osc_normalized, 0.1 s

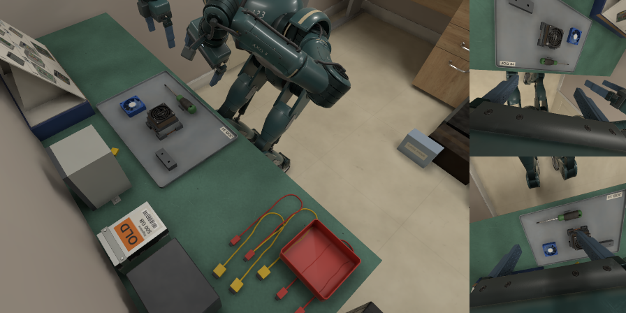R 408 -83 244, 0 0 -100, 0 100 0, 110. L 420 156 277, 3 -45 -89, 0 -89 45, 110. Base. Camera 769 726 778, -36 -45 -82, -77 64 -1

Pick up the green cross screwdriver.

[0.000, 0.000, 0.000, 0.000, 0.000, 0.000, -1.00, -0.004, -0.002, -0.006, 0.011, 0.006, 0.003, -1.00, 0.000, 0.000, 0.000]
